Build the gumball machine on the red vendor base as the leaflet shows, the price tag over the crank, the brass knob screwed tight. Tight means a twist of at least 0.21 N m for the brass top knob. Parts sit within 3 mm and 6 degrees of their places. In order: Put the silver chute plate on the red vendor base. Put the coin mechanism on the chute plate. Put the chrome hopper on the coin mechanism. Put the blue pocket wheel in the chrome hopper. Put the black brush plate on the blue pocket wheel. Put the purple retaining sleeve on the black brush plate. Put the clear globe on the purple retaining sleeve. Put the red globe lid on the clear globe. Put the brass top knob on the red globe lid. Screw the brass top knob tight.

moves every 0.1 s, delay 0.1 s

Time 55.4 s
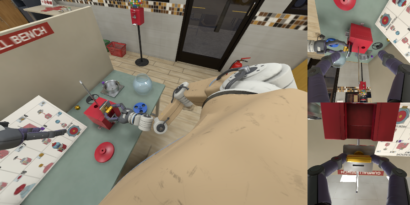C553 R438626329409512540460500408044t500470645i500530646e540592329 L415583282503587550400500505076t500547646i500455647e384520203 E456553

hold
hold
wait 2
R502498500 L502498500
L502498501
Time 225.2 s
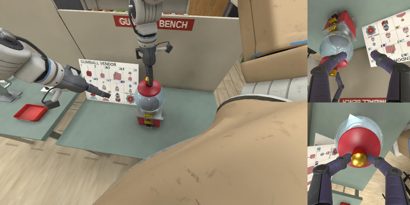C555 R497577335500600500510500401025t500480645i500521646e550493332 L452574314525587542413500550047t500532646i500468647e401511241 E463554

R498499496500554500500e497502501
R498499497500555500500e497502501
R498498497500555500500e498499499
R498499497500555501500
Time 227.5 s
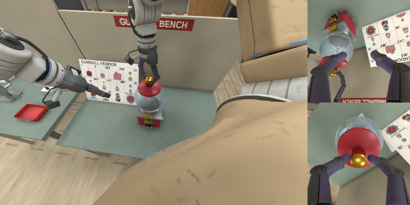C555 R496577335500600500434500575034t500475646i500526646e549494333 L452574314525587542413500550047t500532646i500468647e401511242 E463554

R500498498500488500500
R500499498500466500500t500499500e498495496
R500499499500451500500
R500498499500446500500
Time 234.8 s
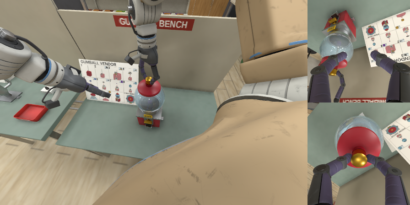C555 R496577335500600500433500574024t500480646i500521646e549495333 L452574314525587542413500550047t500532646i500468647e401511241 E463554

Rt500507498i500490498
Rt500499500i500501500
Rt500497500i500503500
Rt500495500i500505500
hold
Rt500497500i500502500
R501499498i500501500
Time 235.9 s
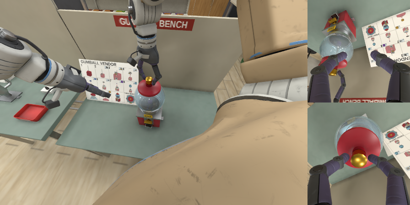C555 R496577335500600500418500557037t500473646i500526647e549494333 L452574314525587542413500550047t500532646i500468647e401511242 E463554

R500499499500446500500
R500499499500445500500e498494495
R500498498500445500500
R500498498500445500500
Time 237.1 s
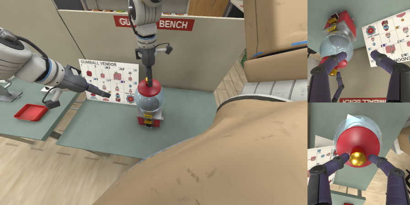C555 R496577335500600500525500403038t500473646i500527647e549489329 L452574314525587542413500550047t500532646i500468647e401511242 E463554

R500499499500445500500e498502501
R500499498500445500500
R500499498500446500500
R500498498500445501500e499501501
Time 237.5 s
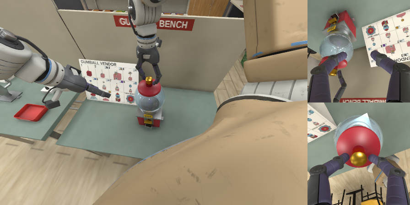C555 R496577335501600500587499452038t500473646i500527647e549489329 L452574314525587542413500550047t500532646i500468647e401511242 E463554

R500498498500445501500
R500499498500445500500
R500499498501445500500e497502501
R500498499500444500500
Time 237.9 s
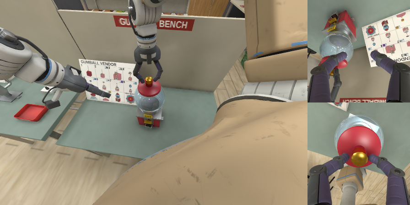C555 R496577335500600500595500531038t500473646i500527647e549489329 L452574314525587542413500550047t500532646i500468647e401511242 E463554

R501499499500446500500
R500499498500445500500e498502501
R500498498500446500500
R500498499500446500500
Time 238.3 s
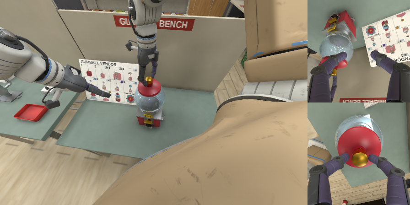C555 R496577335500600500543500590038t500473646i500527647e549489329 L452573314525587542413500550047t500532646i500468647e401511242 E463554

R500498499500448500500
R500499498500467500500
R500499498500488500500
hold
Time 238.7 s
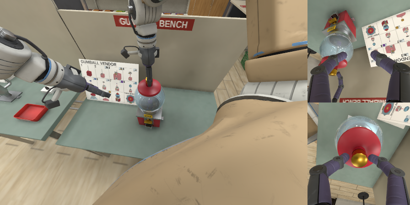C555 R496577335500600500485500599038t500473646i500527647e549488328 L452573314525587542413500550047t500532646i500468647e401511242 E463554

Rt500505500i500495500
hold
Rt500505500i500495500
Rt500505500i500495500
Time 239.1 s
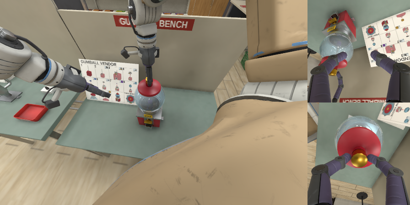C555 R496577335500600500485500599030t500477646i500524647e549488328 L452573314525587542413500550047t500532646i500468647e401511242 E463554

Rt500505500i500500499
Rt500505498i500492497
Rt500514494i500478491
Rt500522489i500465484
R500498498500504500500t500523489i500464483
R500498498500523500500t500523489
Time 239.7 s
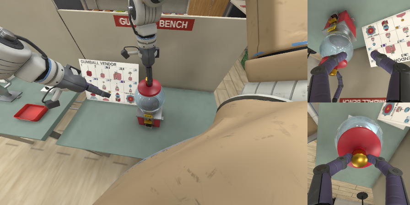C555 R496577335500600500486500599025t500480645i500522646e549488328 L452573314525587542413500550047t500532646i500468647e401511242 E463554

R500498498500543500500
R500498498501552500500
R501498498501554500500
R501498498500556500500
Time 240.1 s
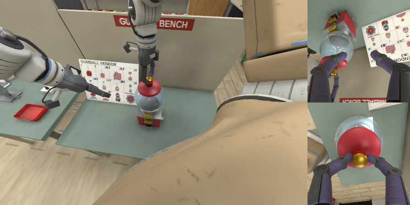C555 R496577335500600500546499589025t500481645i500522646e549490329 L452573314525587542413500550047t500532646i500468647e402511241 E463554

R501498498500555500500e498504504
R501498497500555500500
R501498497500554500500
R501498497500555500500
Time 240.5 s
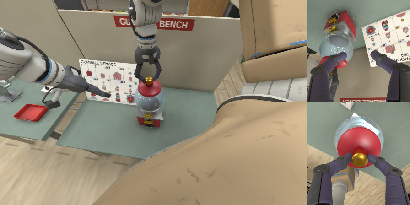C555 R496578335500600500596500527025t500481645i500522646e550492331 L452574314525587542413500550047t500532646i500468647e402511241 E463554

R501498496500554500500e497503502
R500498496500555500500e497498498
R500498496500556500500e496499498
R500498496500555500500e496503501
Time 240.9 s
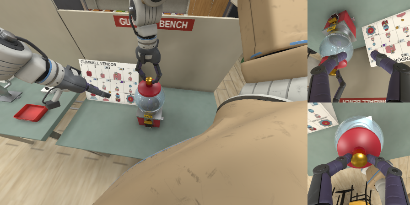C555 R496578335500600500586500449025t500480645i500521646e550493332 L452574314525587542413500550047t500532646i500468647e401511241 E463554

R499498496500555500500e497501501
R499498496500554500500e496499499
R499498496500555500500e497501500
R499498496500554500500e497503501
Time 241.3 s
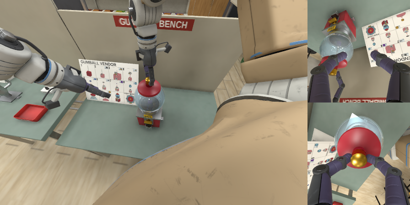C555 R496578335500600501521501402024t500479645i500520646e549493332 L452574314525587542413500550047t500532646i500468647e401511241 E463554

R498498497500554500500e498499499
R498498497500554501500
R499498497500554501500e498503502
R499498497500555500500e498498499
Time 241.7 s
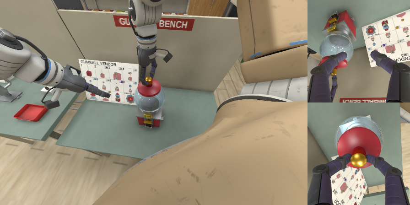C555 R496578335500600501444501417024t500479645i500520646e549494332 L452573314525587542413500550047t500532646i500468647e401511241 E463554

R498498498500555500500
R499498498500555501500e498502501
R499498498500555501500e499500499
R499498498500555500500e498498498
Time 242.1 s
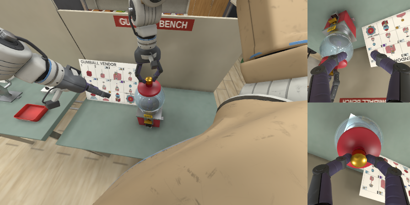C555 R496578335500600500401500483024t500479645i500520646e549494333 L452574314525587542413500550047t500532646i500468647e401511241 E463554

R499498498500556500500
R499498498500555500500
R500498498500551501500e499505504
R500498498500533500500
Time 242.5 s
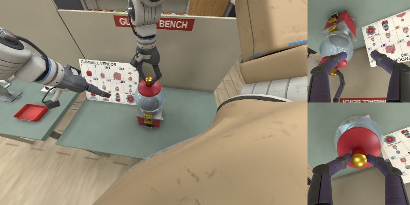C555 R496578335501600500420501560024t500479645i500520646e549495333 L452574314525587542413500550047t500532646i500468647e401511241 E463554

R500498498500513500500
hold
hold
hold
hold
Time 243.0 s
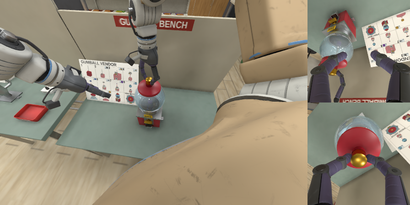C555 R496578335500600500433500575025t500480645i500520646e549495334 L452574314525587542413500550047t500532646i500468647e401511242 E463554

hold
R500497497
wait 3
Rt500513496i500482494
Rt500499500i500499500
Rt500498500i500502500
Rt500496500i500503500
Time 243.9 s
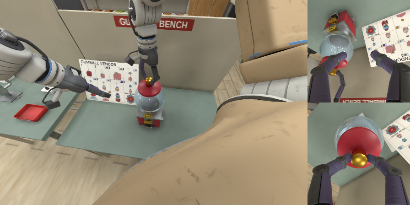C555 R496578335500600500433500575027t500478646i500522647e549495333 L452574314525587542413500550047t500532646i500468647e401511241 E463554

Rt500496500i500503500
hold
hold
Rt500499500
R500499499501488500500t500499500i500501500
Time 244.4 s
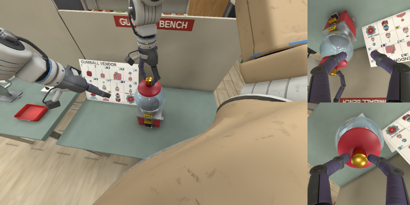C555 R496578335500600500433500575035t500474646i500526647e549495334 L452574314525587542413500550047t500532646i500468647e401511242 E463554

R500499499500468500500t500499500
R500499498500454500500t500499500i500501500
R500498498500448500500e498494495
R500498498500449500500
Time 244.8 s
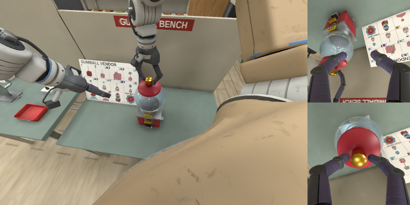C555 R496578335500600500409500542037t500473646i500526647e549494333 L452574314525587542413500550047t500532646i500468647e401511242 E463554

R500498498500448500500
R500499499500447500500e498494495
R501499499500448500500
R500498498500448500500
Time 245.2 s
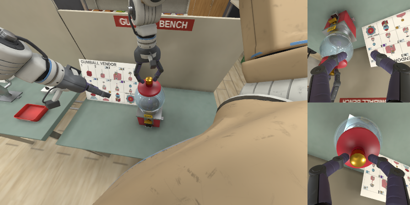C555 R496578335500600500405500468038t500473646i500527647e549492331 L452574314525587542413500550047t500532646i500468647e401511242 E463554

R500498498500448500500
R500499498500447500500
R500499498500448500500
R500498498501449500500
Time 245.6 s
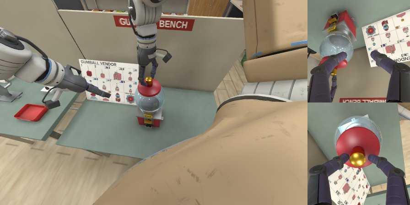C555 R496578335500600500456500410038t500473646i500527647e549490330 L452574314525587542413500550047t500532646i500468647e401511242 E463554

R500498498500448500500
R500499498500448500500e498504503
R500499499500448500500
R501499499500448500500
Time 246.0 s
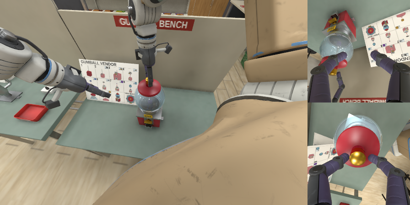C555 R496577335500600500530500405038t500473646i500527647e549489329 L452574314525587542413500550047t500532646i500468647e401511242 E463554

R500498499500448500500e498500500
R500499498500448500500
R500499498500448500500
R500498498500448500500e499500500
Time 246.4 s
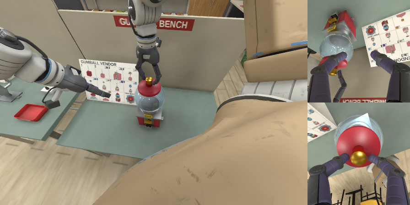C555 R496578335500600500588499453038t500473646i500527647e549489329 L452574314525587542413500550047t500532646i500468647e401511242 E463554

R500498498500448500500e499504504
R500499499500448500500
R500499499500448500500
R500498498500448500500e499501500
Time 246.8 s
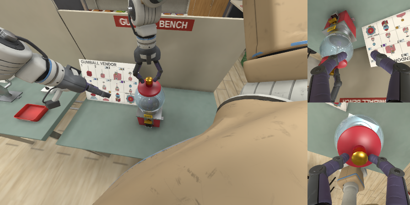C555 R496578335501600500596499528038t500473646i500527647e549489329 L452574314525587542413500550047t500532646i500468647e401511242 E463554

R501498498500448500500
R501499498500448500500
R500499498500448500500
R500499498500460500500
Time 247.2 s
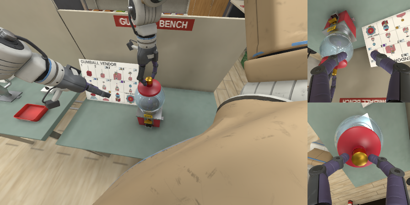C555 R496577335501600500550500587038t500473646i500527647e549489328 L452574314525587542413500550047t500532646i500468647e401511242 E463554

R500498499500480500500
R500498499500494500500
hold
Rt500505500i500495500
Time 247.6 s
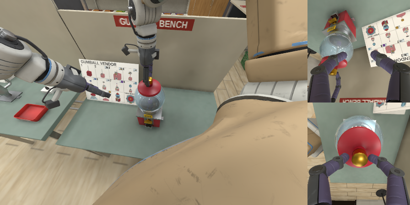C555 R496577335500600500515500599038t500473646i500527647e549488328 L452574314525587542413500550047t500532646i500468647e401511242 E463554

hold
Ri500495500
Rt500504500i500500499
Rt500504500
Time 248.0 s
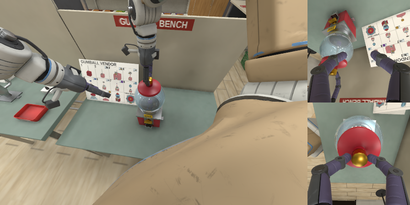C555 R496577335500600500515500599030t500477646i500524647e549488328 L452574314525587542413500550047t500532646i500468647e401511242 E463554

Rt500502500
Rt500507497i500484496
Rt500516493i500471489
Rt500523489i500462482
Ri500464483
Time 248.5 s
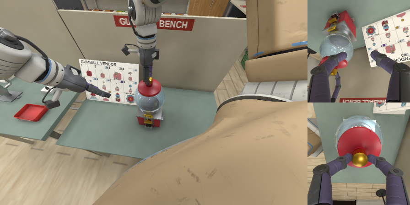C555 R496577335500600500515500599026t500480645i500523646e549488328 L452574314525587542413500550047t500532646i500468647e401511242 E463554

R500498498500512500500
R500498498500534500500
R500499498500549500500
R500499498500554500500
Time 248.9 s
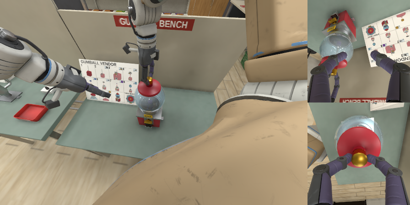C555 R496577335501600500538500593025t500481645i500522646e549489328 L452574314525587542413500550047t500532646i500468647e401511242 E463554

R500498497500556500500
R500498497501556500500e499505504
R501499497501554500500
R501498497500555500500
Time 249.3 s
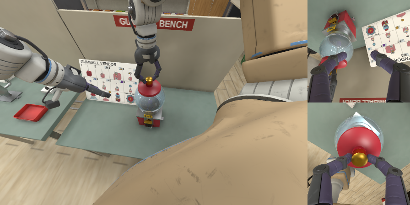C555 R496578335500600500593500537025t500481645i500522646e549491331 L452574314525587542413500550047t500532646i500468647e401511241 E463554

R500498497500556500500
R500499496500556500500e497504503
R500499496500556500500e497501501
R500498496500555500500e497498499
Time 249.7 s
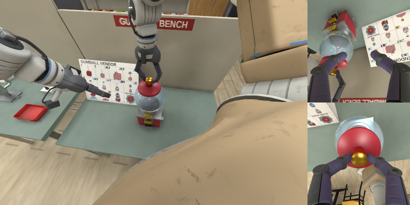C555 R496578335500600500591500458025t500480645i500521646e549494332 L452574314525587542413500550047t500532646i500468647e401511241 E463554

R500498496500554500500e497501500
R499499496500555500500e497503502
R499499496500554500500t500524489i500467484e497500499
R499498497500554500500e497499499
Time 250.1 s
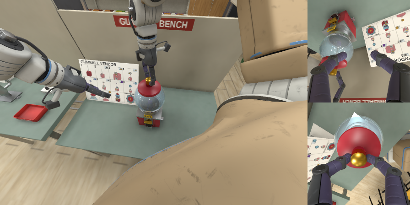C555 R496578335500600501530500405025t500479645i500520646e549494332 L452574314525587542413500550047t500532646i500468647e401511241 E463554

R499498497500555500500
R499499497500556500500e498503502
R499499497500555501500e498499499
R499498497500555501500
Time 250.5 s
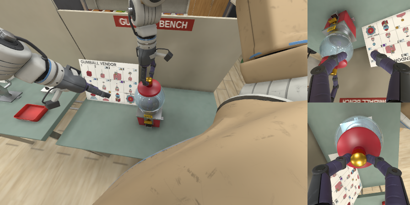C555 R496578335501600500452501412025t500479645i500520646e549494333 L452574314525587542413500550047t500532646i500468647e401511241 E463554

R499498497500556500500e498503502
R499499497500556500500e497499498
R499499498500543500500
R499498498500522500500
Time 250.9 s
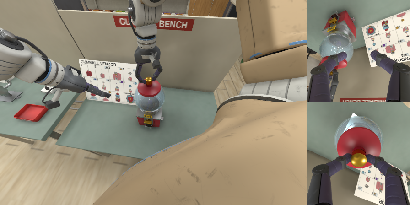C555 R496578335500600500403501474025t500479645i500520646e549493332 L452574314525587542413500550047t500532646i500468647e401511241 E463554

hold
hold
R499499500
R499499500500509501500
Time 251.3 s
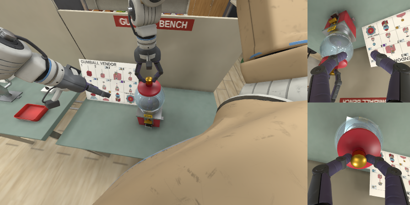C555 R496578335501600500400501493024t500479645i500520646e549494333 L452574314525587542413500550047t500532646i500468647e401511242 E463554

R499498500500525501500
R499498500501527500500e498501501
R500499501501516500500
hold
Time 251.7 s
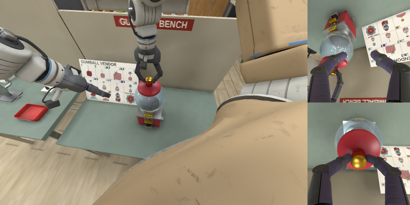C555 R496578335500600500402500519023t500480645i500519646e549495334 L452574315525587542413500550047t500532646i500468647e401511242 E463554

Rt500524489i500470485
hold
R501498504501510500500
R501498504501526500500e498498498
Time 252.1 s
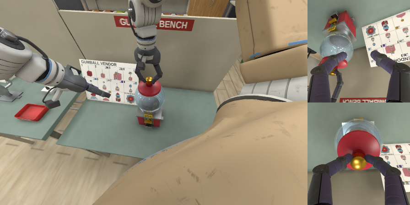C555 R496578335500600500403500523022t500481645i500518646e549495334 L452574315525587542413500550047t500532646i500468647e401511243 E463554

R502499504501528500500e499494496
R503499505501516500500t500522491i500469484e500495496
hold
hold
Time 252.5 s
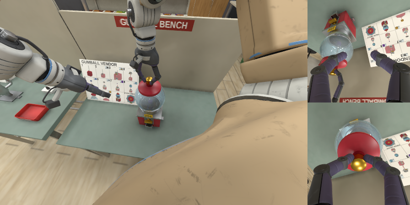C555 R495578334500600499413500550017t500483644i500516645e549493334 L452574315525587543413501550047t500532646i500468647e402511243 E463554

hold
Rt500510496i500484494
Rt500500499i500499500
Rt500498500i500502500
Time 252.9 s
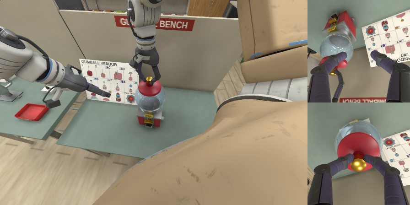C555 R496578334500600499414500550018t500482645i500517645e549493333 L452574315525587543413501550047t500532646i500468647e402511243 E463554

Rt500497500i500503500
Rt500495500i500506499
Rt500494500i500506499
Rt500494501i500506500
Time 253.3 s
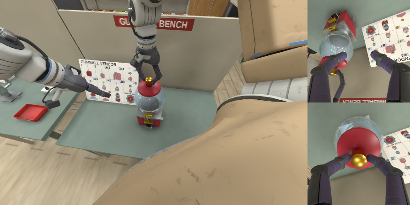C555 R496578335500600500414500551031t500476645i500524646e549493332 L452574314525587542413500550047t500532646i500468647e401511242 E463554

Rt500497501i500503501
R500498498500491500500
R500498499500475500500t500501500
R500498499500463500500i500499500
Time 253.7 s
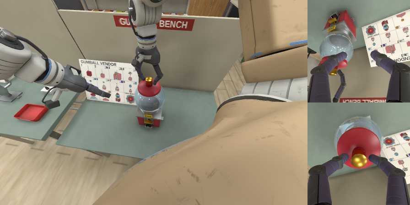C555 R496578335500600500409500542039t500472646i500528646e549493332 L452574314525587542413500550047t500532646i500468647e401511242 E463554

R500499498500459500500
R500499498500459500500e497495496
R500499498500458500500
R500498498500468500500
